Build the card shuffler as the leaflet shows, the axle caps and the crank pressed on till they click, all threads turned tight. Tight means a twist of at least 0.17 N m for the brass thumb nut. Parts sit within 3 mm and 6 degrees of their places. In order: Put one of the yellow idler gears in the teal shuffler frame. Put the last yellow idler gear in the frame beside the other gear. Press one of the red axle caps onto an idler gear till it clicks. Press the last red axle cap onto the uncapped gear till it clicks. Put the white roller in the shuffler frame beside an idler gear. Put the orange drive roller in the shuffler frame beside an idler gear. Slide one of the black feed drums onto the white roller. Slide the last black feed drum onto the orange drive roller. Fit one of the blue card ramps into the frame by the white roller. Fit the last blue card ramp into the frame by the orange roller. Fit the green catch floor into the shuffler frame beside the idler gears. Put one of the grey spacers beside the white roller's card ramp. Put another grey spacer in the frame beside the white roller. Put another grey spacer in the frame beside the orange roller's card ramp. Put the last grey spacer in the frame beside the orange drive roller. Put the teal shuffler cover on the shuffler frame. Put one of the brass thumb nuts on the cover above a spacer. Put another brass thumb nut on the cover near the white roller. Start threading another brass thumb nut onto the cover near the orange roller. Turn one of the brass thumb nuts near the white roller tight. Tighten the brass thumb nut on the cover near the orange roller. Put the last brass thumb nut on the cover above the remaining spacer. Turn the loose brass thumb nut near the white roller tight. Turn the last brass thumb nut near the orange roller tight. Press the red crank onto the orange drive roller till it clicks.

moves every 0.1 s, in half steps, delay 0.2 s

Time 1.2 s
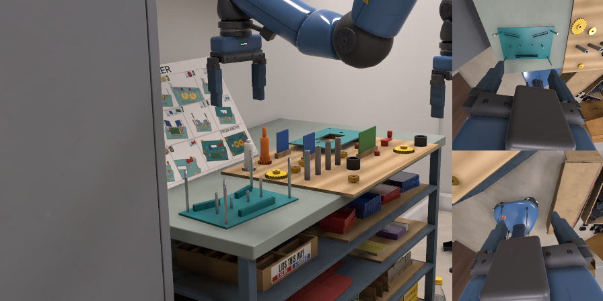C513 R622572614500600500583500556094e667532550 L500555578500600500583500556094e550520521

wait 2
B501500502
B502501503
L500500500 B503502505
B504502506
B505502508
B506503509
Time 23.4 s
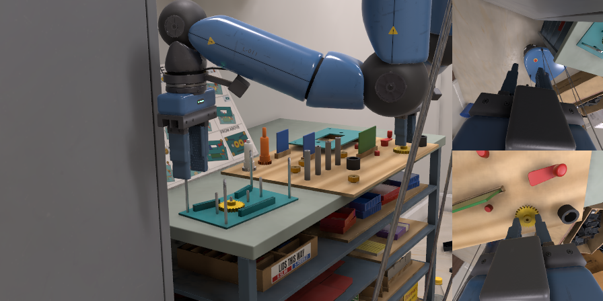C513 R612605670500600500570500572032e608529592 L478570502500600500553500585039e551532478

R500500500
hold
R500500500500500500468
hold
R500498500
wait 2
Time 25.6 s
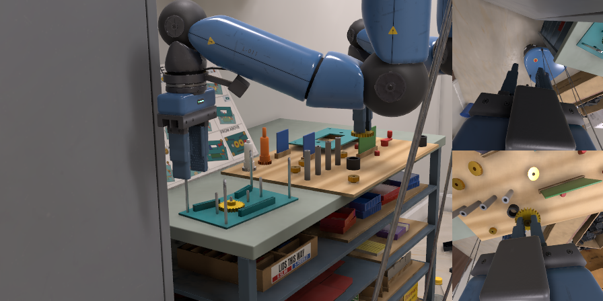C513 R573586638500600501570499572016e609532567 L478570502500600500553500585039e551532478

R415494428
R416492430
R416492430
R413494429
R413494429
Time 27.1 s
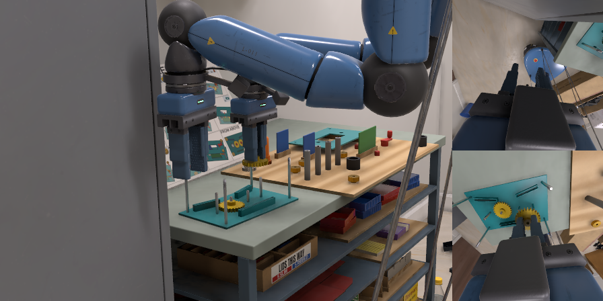C513 R506590583500600501570499572016e585529573 L478570502500600500553500585039e552532478

R495532496
hold
hold
hold
R502504499
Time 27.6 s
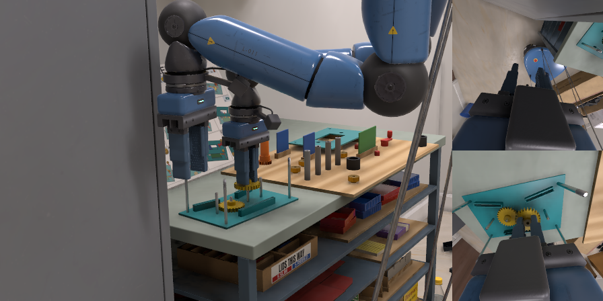C513 R504598581500600500570500572016e583529573 L478570502500600500553500585039e552532478

R503510500
R503512500
R500514500
R500520500
R500524500
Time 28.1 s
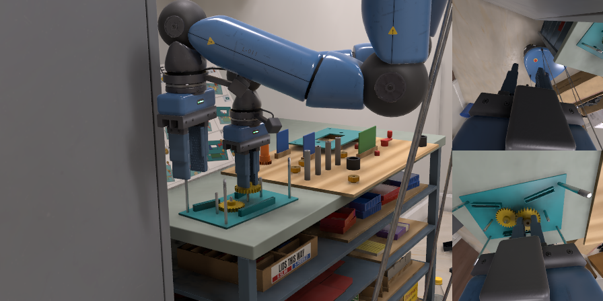C513 R504601581500600500570500572016e583529573 L478570502500600500553500585039e552532478

R500524500
R500522500
R500512500
hold
hold
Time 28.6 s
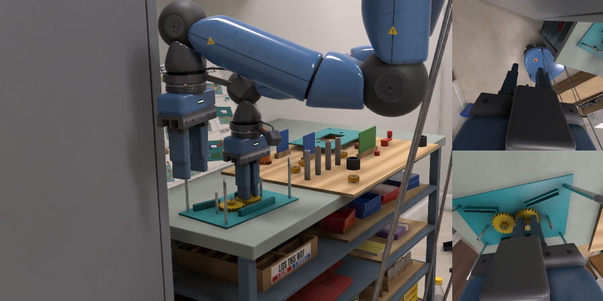C513 R504606581500600500570500572016e581528573 L478570502500600500553500585039e552532478

R500500500500500500512
hold
hold
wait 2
R502500499
R502486499
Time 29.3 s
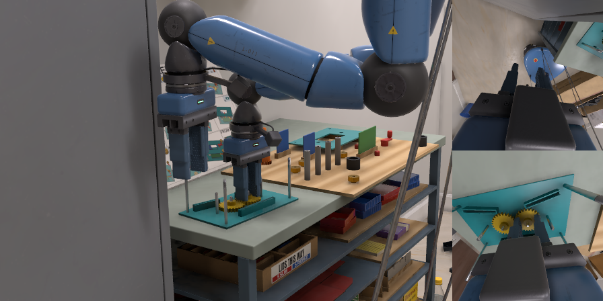C513 R504606581500600500570500572028e581528573 L478570502500600500553500585039e552532478

R500462500
R507440507
R522424521
R542434539
R562460556
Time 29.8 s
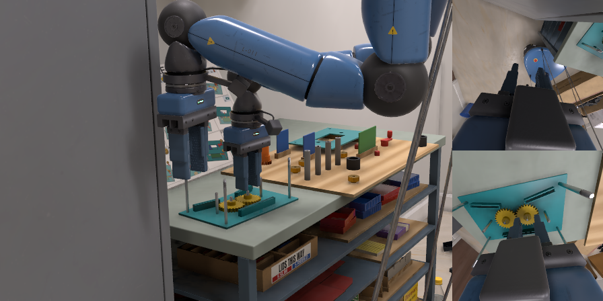C513 R505596582499600500570500572028e586530573 L478570502500600500553500585039e551532478

R575482567
R577492570
R577494570
R577492570
R577492570
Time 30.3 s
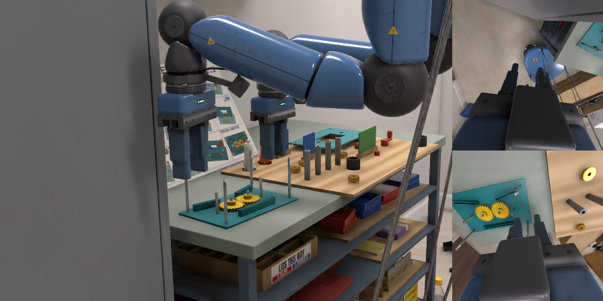C513 R523588599499600500570501572028e601532573 L478570502500600500553500585039e551532478

R578494572
R578494572
R578494572
R578492572
R579492569
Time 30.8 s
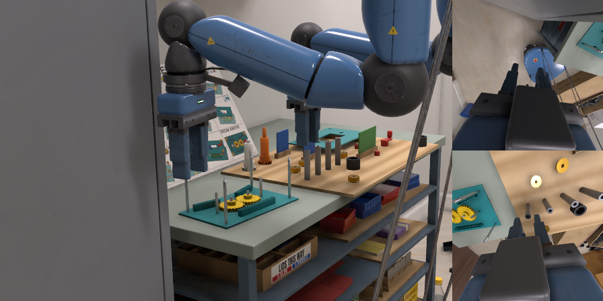C513 R544586618499600500570501572028e608532569 L478570502500600500553500585039e551532478

R577494570
R578494572
R578492572
R578492572
R578492572
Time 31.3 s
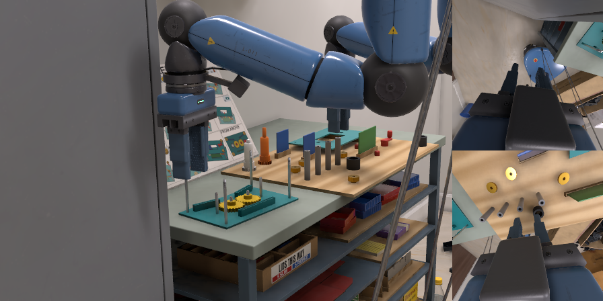C513 R566583638499600500570501572028e607532570 L478570502500600500553500585039e551532478

R578494572500502497500
R576504569
R571520565
R556546551
R535574532
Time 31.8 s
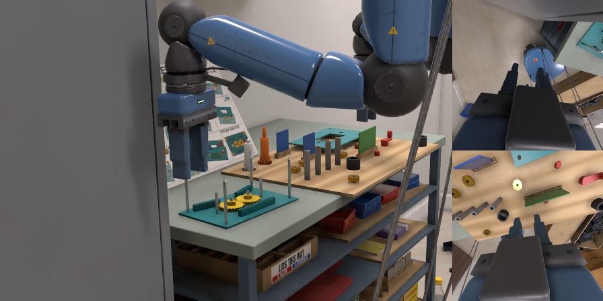C513 R586583657499600500570501571028e604531580 L478570502500600500553500585039e552532478

R518580514
R506566505
R501542502
R500518500
hold
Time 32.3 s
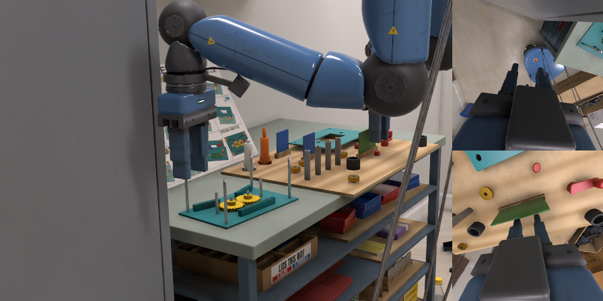C513 R593601663500600500570500571028e604531585 L478570502500600500553500585039e552532478

R502500499
hold
R500506500
R497518500
R497524500
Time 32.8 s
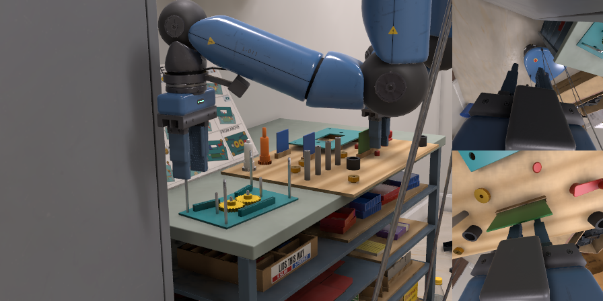C513 R593602663500600500570500571028e604531585 L478570502500600500553500585039e552532478

R500522500
R502516499
hold
hold
hold
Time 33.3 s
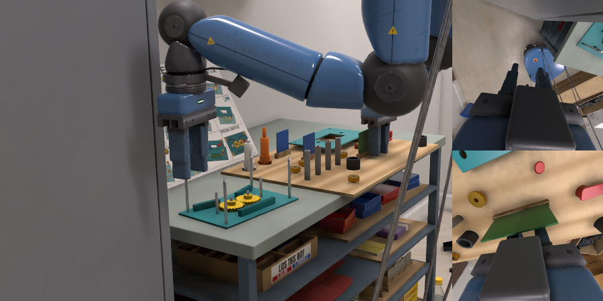C513 R593607663500600500570500571028e604531586 L478570502500600500553500585039e552532478

R500500500500498500472
hold
R500500500500500500500
hold
hold
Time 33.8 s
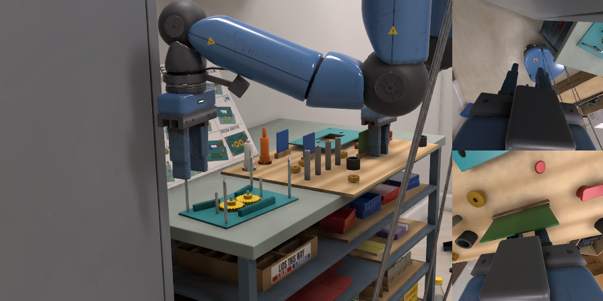C513 R593607663500600500570500571022e604531586 L478570502500600500553500585039e552532478

hold
R500484500
R499458498
R495432496
R489410491
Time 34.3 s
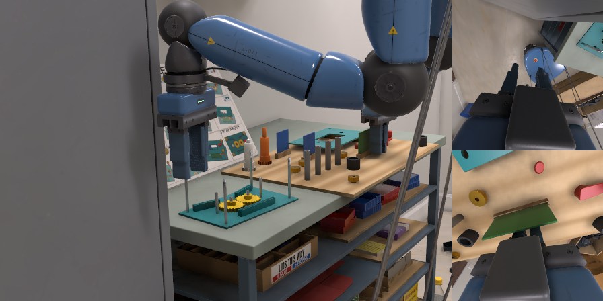C513 R593603663500600500570500571013e604531584 L478570502500600500553500585039e552532478

R474414474
R452440453
R434468439
R425490428
R420502425
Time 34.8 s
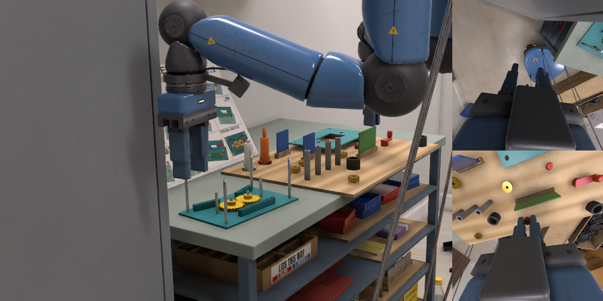C513 R583585653500600501570499571013e605532576 L478570502500600500553500585039e552532478

R420506425
R421506426
R422506425
R421506424
R419506425
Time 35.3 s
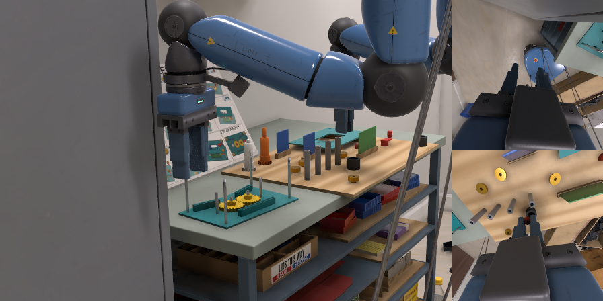C513 R561586633501600501570499571013e608532568 L478570502500600500553500585039e551532478

R419506425
R419506425
R419506425
R419504425
R419504425
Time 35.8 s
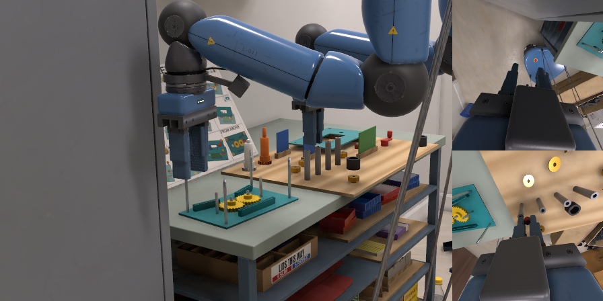C513 R539587612501600501570499571013e607532570 L478570502500600500553500585039e552532478

R419506425
R419506425
R419504425
R418506423
R418508423
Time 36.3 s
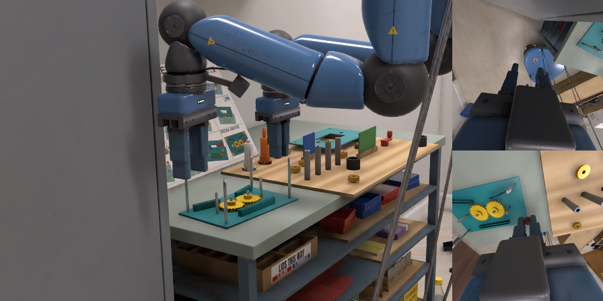C513 R517588592500600501570499571013e595531573 L478570502500600500553500585039e552532478

R422516428
R427528432
R443538445
R466546466
R484538484
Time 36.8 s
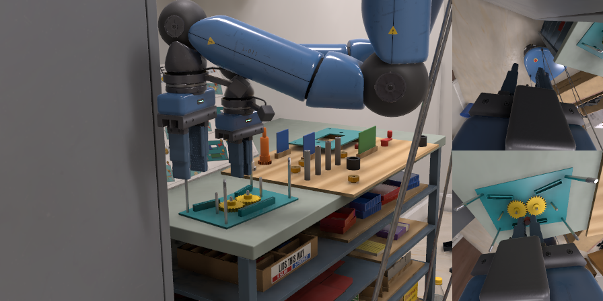C513 R498595573501600500570499571013e577527571 L478570502500600500553500585039e552532478

R494516495
hold
hold
hold
R502506499
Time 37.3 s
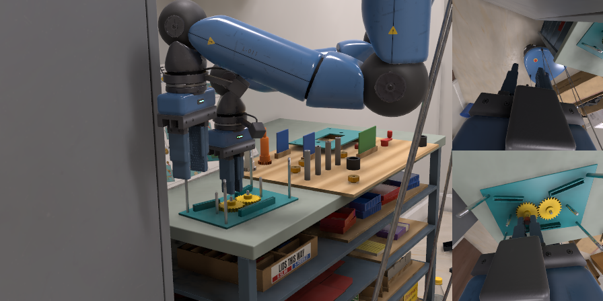C513 R496600571500600500570500571013e574526571 L478570502500600500553500585039e552532478

R502512499
R500512500
R500512500
R500516500
R500520500
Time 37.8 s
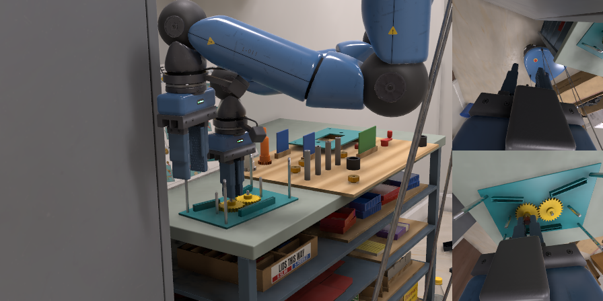C513 R496602571500600500570500571013e574526571 L478570502500600500553500585039e552532478

R500520500
R502520499
R503522500
R503520500
R503510500
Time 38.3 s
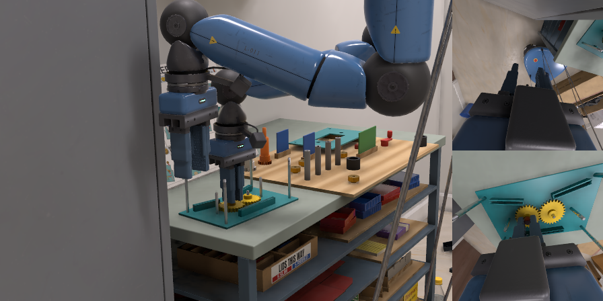C513 R495604571499600501570500571013e573525571 L479569502500600500553500585039e552532478

R503502500
R502496499
R502490499
hold
hold
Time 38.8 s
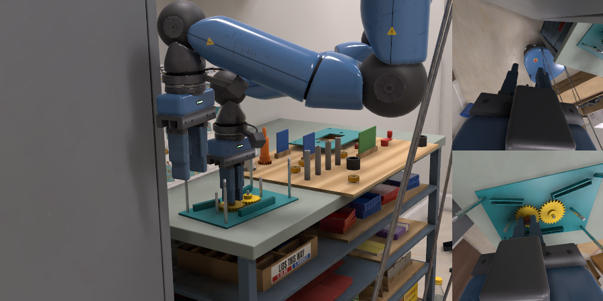C513 R495604571500600500570500571013e573526571 L478570502500600500553500585039e551532478

hold
hold
R498502501
R498506501
R500504500
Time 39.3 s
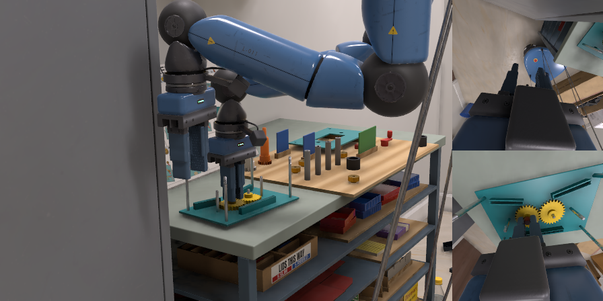C513 R496604571500600500570500571013e573526571 L478570502500600500553500585039e551532478

hold
hold
hold
R502500499500500500515
hold
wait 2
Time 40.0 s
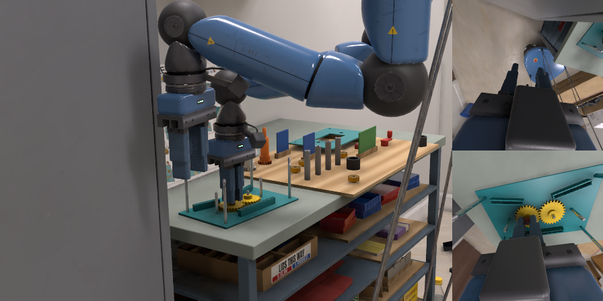C513 R495604571499600500570500571013e573526571 L478570502500600500553500585039e552532478

hold
hold
R501486502
R502460503
R513446518
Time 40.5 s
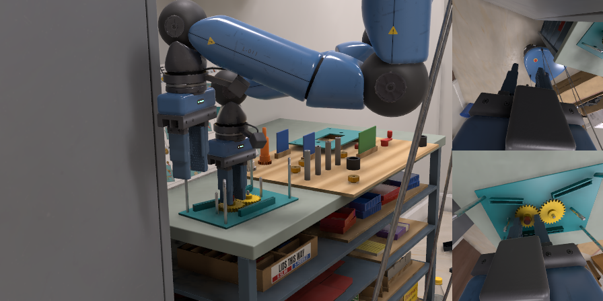C513 R496603571500600500570500571028e574526571 L478570502500600500553500585039e552532478

R533448543
R554460565
R563476578
R566488583
R565492584
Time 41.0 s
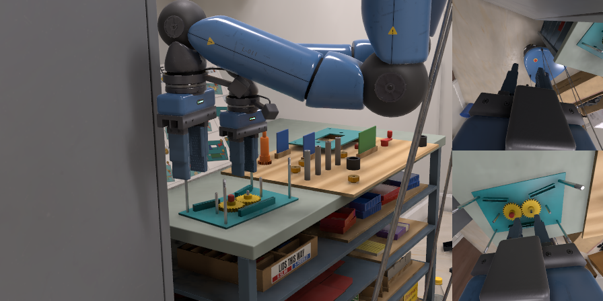C513 R506591584499600500570501571028e585529573 L478570502500600500553500585039e551532478

R565494584
R566492583
R566492583
R566492583
R567492585
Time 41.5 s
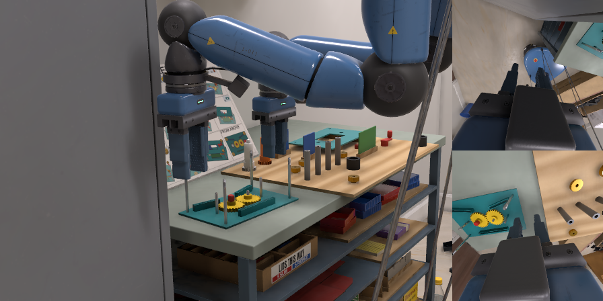C513 R524589607499600500570501571028e597531575 L478570502500600500553500585039e551532478

R567492585
R565492584
R565492584
R566492586
R566490586
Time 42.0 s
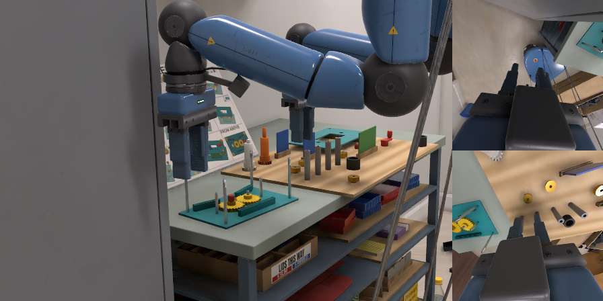C513 R542587630499600499570501571028e601532576 L478570502500600500553500585039e552532478

R567490585
R566492583
R566492586
R567492585
R567492585
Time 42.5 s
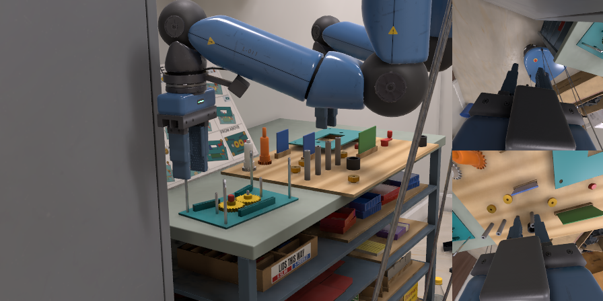C513 R562584655499600500570501571028e599531583 L478570502500600500553500585039e552532478

R565494584
R564504582
R564520580
R554544569
R539566551
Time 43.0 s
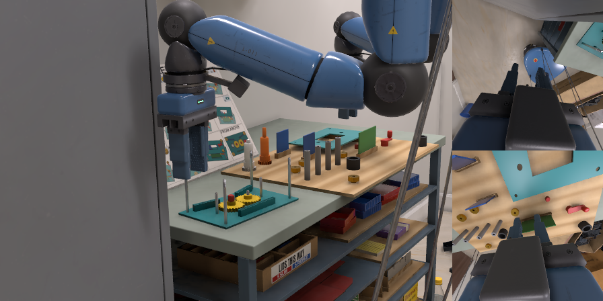C513 R578585675499600500570501571028e599527599 L478570502500600500553500585039e552532478

R525572531
R513564515
R503542505
R500518500
hold
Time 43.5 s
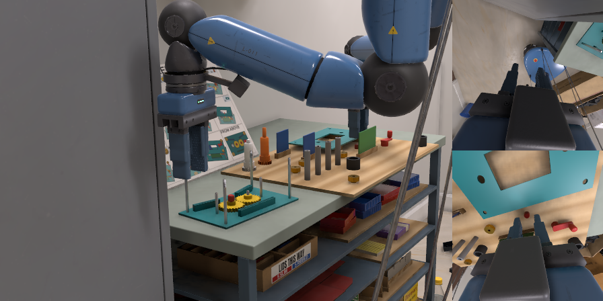C513 R584602683500600499570501571028e599524607 L478570502500600500553500585039e552532478

hold
R499512498
R496524498
R497524500
R500518500
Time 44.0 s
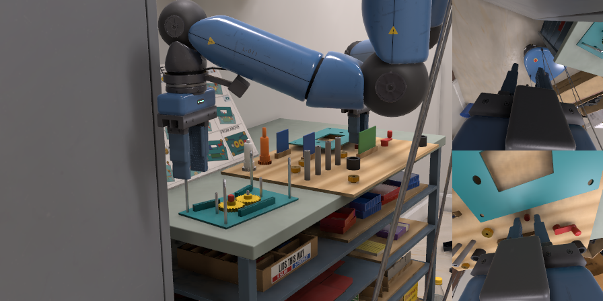C513 R584605683500600500570500571028e599524608 L478570502500600500553500585039e551532478

R500510500
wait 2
R502500499500500500472
hold
R500500500
hold
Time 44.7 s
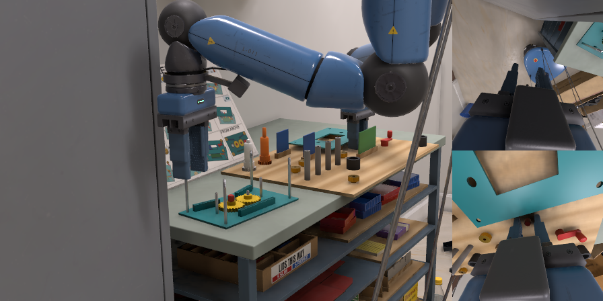C513 R584607683500600500570500571028e599523609 L478570502500600500553500585039e552532478

hold
hold
R499494498
R498474497
R493452490
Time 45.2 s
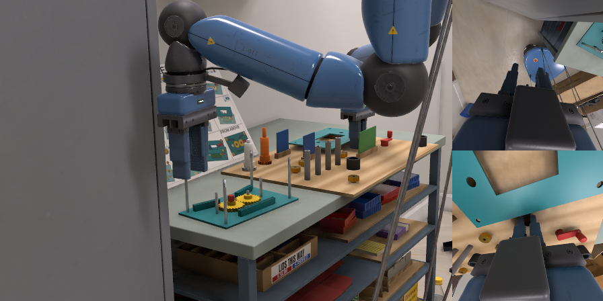C513 R583607683500600500570500571013e599523609 L478570502500600500553500585039e552532478

R478436472
R462434451
R450448433
R440468422
R436482418
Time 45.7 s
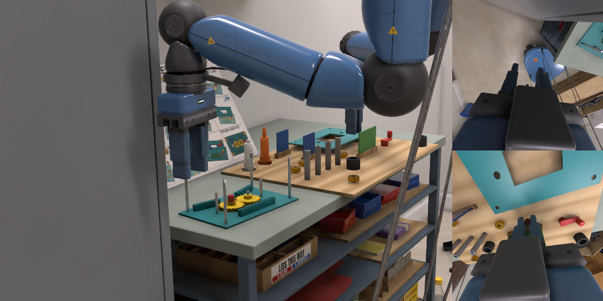C513 R576592673500600501570500571013e599528596 L478570502500600500553500585039e552532478

R435490416
R435494416
R434494417
R434492417
R435492416
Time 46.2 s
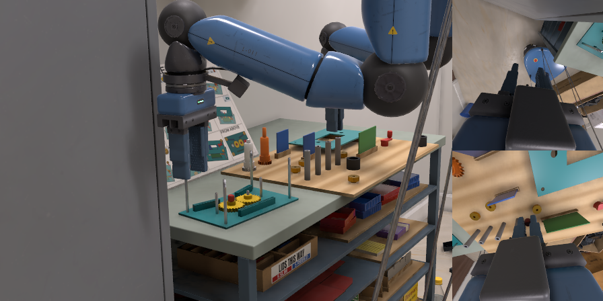C513 R560589653500600501570499571013e600531582 L478570502500600500553500585039e551532478

R435494416
R435494416
R435494416
R434494417
R434492417
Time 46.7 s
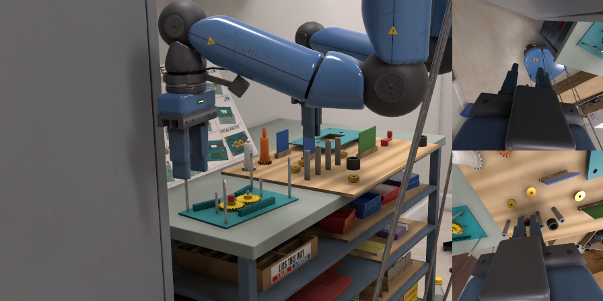C513 R542586630500600501570499571013e601532575 L478570502500600500553500585039e551532478

R434492417
R433492415
R434492414
R435492416
R434494417
